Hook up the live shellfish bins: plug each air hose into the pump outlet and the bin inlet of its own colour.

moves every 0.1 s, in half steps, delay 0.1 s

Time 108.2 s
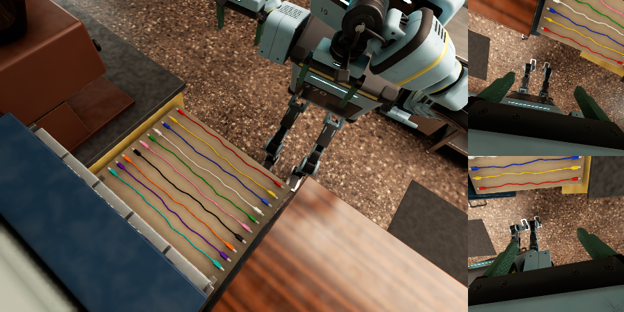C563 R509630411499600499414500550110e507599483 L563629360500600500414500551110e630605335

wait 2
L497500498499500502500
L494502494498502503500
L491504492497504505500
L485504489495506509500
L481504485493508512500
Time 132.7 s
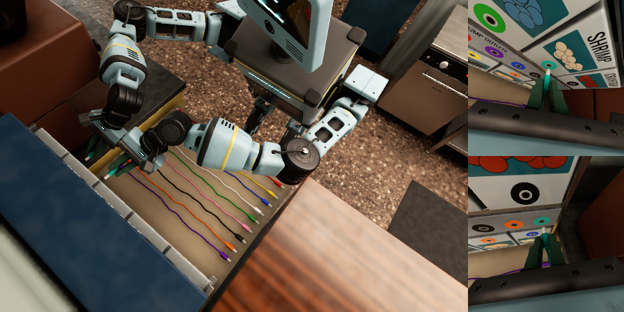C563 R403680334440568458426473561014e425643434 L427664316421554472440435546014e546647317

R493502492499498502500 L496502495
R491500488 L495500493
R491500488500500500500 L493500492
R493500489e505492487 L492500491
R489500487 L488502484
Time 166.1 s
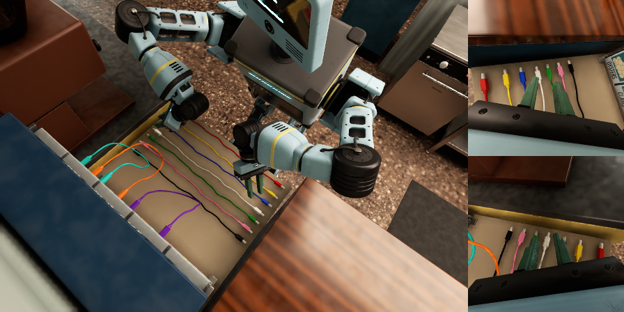C563 R439711383432570521529500596028e429640422 L530710313524576439415486449028e573634304

R456546449499534497500 L503566435502466485500e480552491
R447524440499532497500 L472542421502468485500e467544502
R446510437498530499500 L450520418501470487500
R449502436500524500500 L443504423502474489500
R453498441500518500500 L445498431502480492500
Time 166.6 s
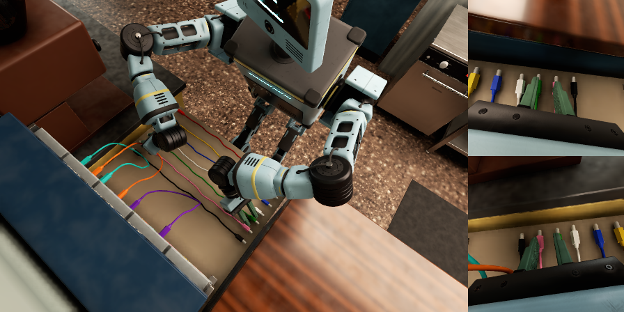C563 R426718367441571540556500583028e433648411 L523720293550572452433497426028e563646305

R461498452500512500500 L454498444501488494500
R473498466 L467496460499494497500
R485500482497502501500 L481498477
R495498493
L498498499500500500500
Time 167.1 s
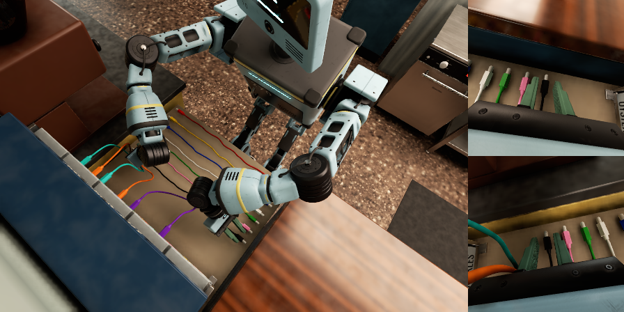C563 R419718359444571543561500579028e436651406 L516720283555571456438500422028e557650308

hold
hold
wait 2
R500506500 L500506500
R500512500 L500512500
R501518498 L500518500
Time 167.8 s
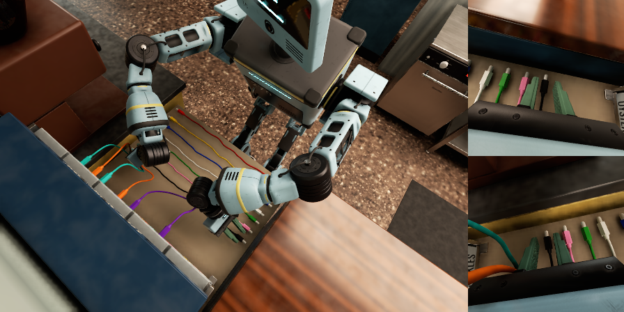C563 R420719359444571543561500579028e436651406 L516720284555571456438500422028e556651308

R503522499502502501500 L498520499500502500500
R502522501 L500520500
R499516502 L500516500
R499510502 L500510500
R500506500 L500506500
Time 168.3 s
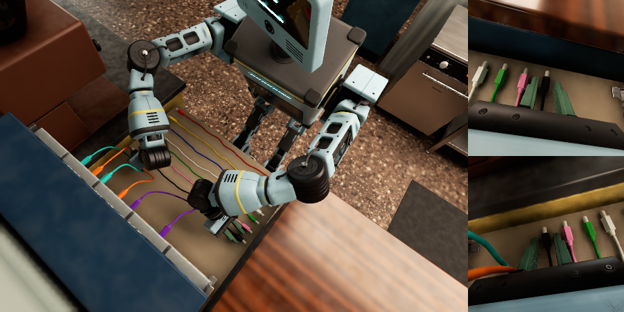C563 R420723359444570543561500579028e437654404 L516725283555571456437500422028e556654309

R500504500
hold
R500500500500500500472 L500500500500500500472
hold
hold
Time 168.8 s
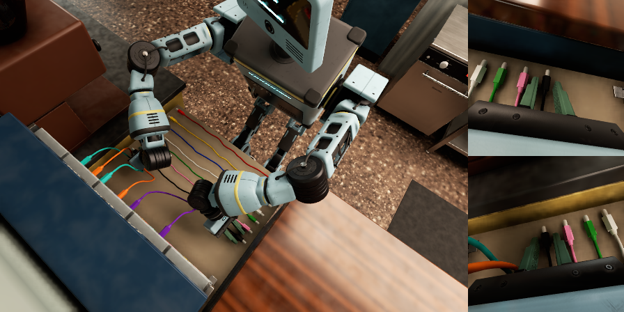C563 R420724359444570543561500579015e437654404 L516726283555571456437500422016e556654309

hold
hold
hold
R502490501501498498500 L501486503499502502500
R503478502501496498500 L504470509499504502500
R511460509500492500500 L513448526500508504500
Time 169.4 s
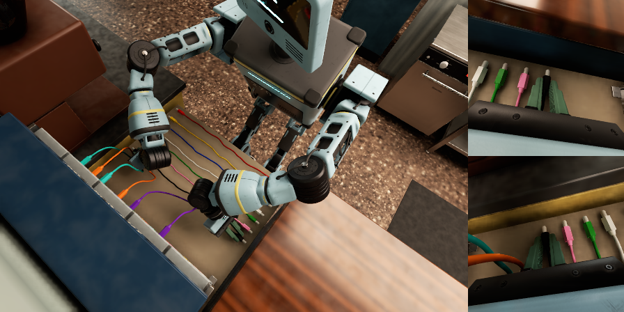C563 R420722359444571543560499580014e436653405 L516723284554571454436499423014e557651308

R521450516502486501500 L522438545499512506500
R532448525502480501500 L535440564498518511500
R538454534503476499500 L542454575499524513500e555438488
R543462538504476500500 L536458581499526513500e550442494
R545468542504474500500e495462529 L525456584499528513500e533450503
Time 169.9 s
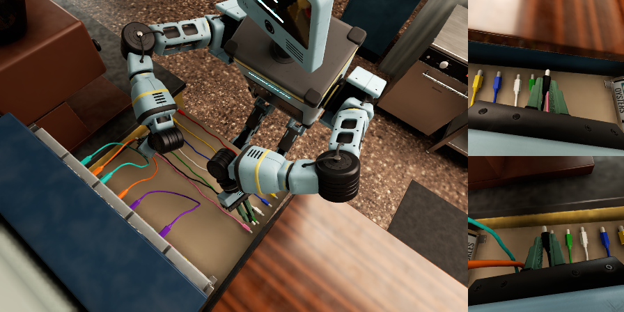C563 R429710367436569533544498590014e433643413 L524708301536575444423490437014e570635305

R546470545503472502500e503444527 L501448582499528513500
R545466547503472502500e504442530 L478438575498530515500
R538454543504472500500e503448534 L456432565498530515500
R527442537505470499500 L441430554499532518500
R515432527504470500500 L433430544499532518500
